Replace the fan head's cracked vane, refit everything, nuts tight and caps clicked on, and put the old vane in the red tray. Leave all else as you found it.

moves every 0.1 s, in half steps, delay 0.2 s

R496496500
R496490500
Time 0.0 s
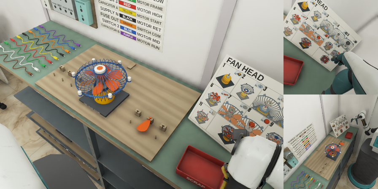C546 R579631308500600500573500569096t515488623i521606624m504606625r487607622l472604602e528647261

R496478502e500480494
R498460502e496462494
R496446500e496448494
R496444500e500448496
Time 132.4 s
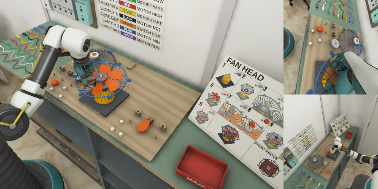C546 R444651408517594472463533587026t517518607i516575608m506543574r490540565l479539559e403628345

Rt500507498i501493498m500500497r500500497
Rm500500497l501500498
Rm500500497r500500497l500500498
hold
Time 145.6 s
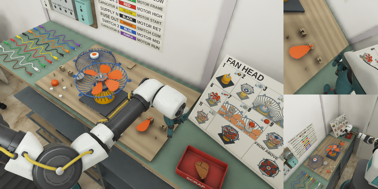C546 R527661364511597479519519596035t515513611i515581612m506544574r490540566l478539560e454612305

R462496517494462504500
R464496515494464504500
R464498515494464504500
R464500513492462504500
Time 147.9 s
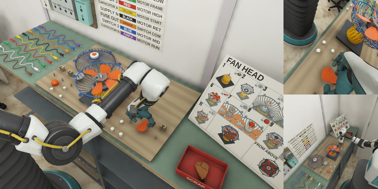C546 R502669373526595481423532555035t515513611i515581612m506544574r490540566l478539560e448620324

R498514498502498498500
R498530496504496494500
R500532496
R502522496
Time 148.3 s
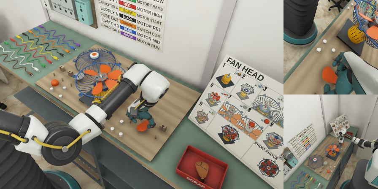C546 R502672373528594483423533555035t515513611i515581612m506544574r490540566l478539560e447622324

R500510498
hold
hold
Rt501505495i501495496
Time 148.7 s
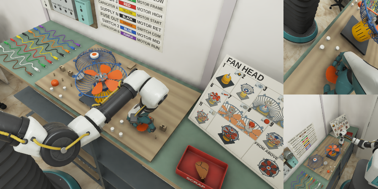C546 R503676372529594483423533554035t515513611i515581612m506544574r490540566l478539560e446622324

hold
hold
Rt500503499i500497499
Ri500499500
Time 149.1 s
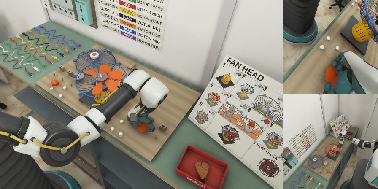C546 R503676372529594483423533554028t517517607i516577608m506544574r490540566l478539560e446622324

Rt500504499i500497499m500500498r500500498l501501498
Rt500506499i501495499m500500497r500500497
Rt500504499i500496499m500500497l501500497
Rt500505499m500500497r500500497l500500498
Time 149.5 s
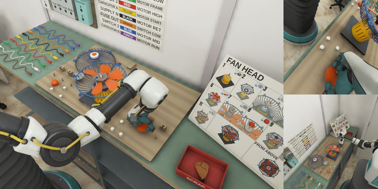C546 R503676372529594483423533554027t516519606i516577608m506544572r490540564l479540558e446622324

R498498500i501496498m500500497r500500497l500500498
Ri501495498m500500497l500500498
Rt501506499m500500497r500500497l500500498
hold
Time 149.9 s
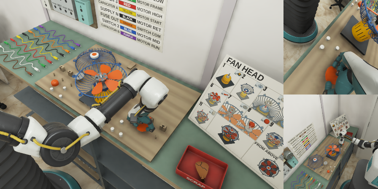C546 R503676372529594483423533554026t516519606i516576607m506544568r490540561l479540556e446622324

R498496500502500500500t500506499m500500497r500501498l500501498
R498496500504500498500t500504499i500497500m500501498
R498492500
R498490500504500496500m500500501r499501500
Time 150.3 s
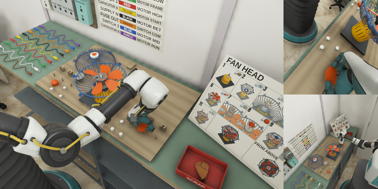C546 R503676372529594485423533555026t517519606i516576607m506544565r491541559l479540553e446622323

R498486500
R498484500502500498500i501495499
R498484500502500498500t500505499i501494498r500501499
R498484498m500501498l500501499
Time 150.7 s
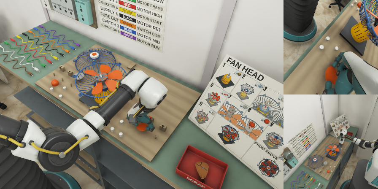C546 R503674372531594487424533555025t516520606i516576608m506544566r490542559l479540553e446622320

R498482498
R498482500502500500500t500506499m500501498r500501498l500501499
R496480500
R496478500
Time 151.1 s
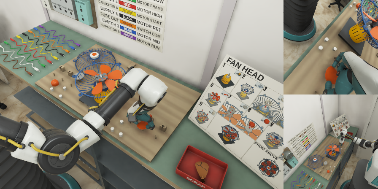C546 R503671372532594488424533556026t516520606i516576607m506545564r490542557l478541552e447621319

R498480500
hold
hold
hold
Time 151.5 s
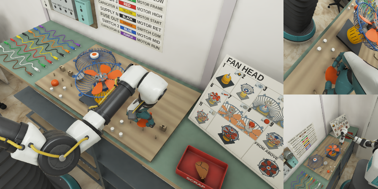C546 R503668372532594488424533556026t516520607i516576607m506545564r490543556l478542552e448621318

R496470500
R496442500
R498428498
R498428498
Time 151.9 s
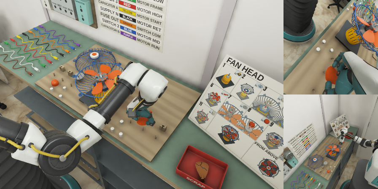C546 R503662372532594488424533556026t516520607i516576607m506545564r490543556l478542552e449619316

R498430500
R498430500
R498428500
R498430500
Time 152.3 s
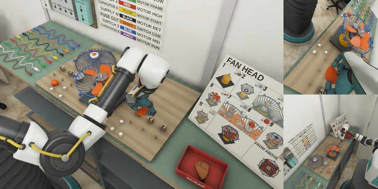C546 R503647372532594488424533556026t516520607i516576607m506545564r490543556l478542552e454614314

R498434500
R496444500
R498464500
hold
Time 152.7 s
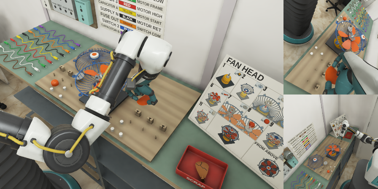C546 R503634372532594488424533556026t516520607i516576607m506545564r490543556l478542552e458609315

hold
hold
R496496500 B500501500
B500508501
B499521501
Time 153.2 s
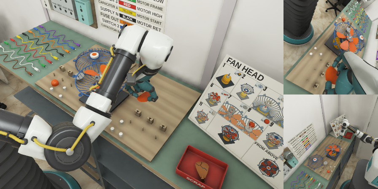C546 R503633372532594488424533556026t516520607i516576607m506545564r490543556l478542552e458608315

B498535502
B497545503
B497553503
B497555503
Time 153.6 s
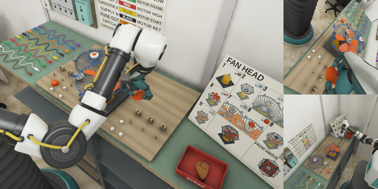C546 R494633378531594488423532556026t516520607i516576607m506545564r490543556l478542552e446609322

B497552503
B497544503
B498532502
B499518501
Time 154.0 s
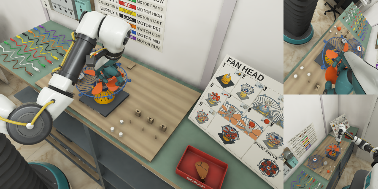C546 R472632391532594488423533555026t516520607i516576607m506545564r490543556l478542552e426608334

hold
hold
hold
hold
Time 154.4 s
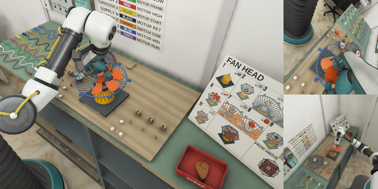C546 R466632394532594488423533554026t516520607i516576607m506545564r490543556l478542552e422608336

hold
hold
hold
hold
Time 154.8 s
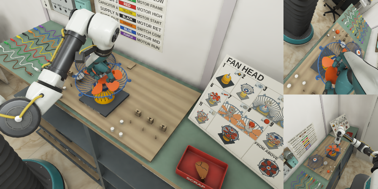C546 R467633394532594488423533555026t516520607i516576607m506545564r490543556l478542552e422608336

hold
hold
R480502514500514502500
R462506527498526504500
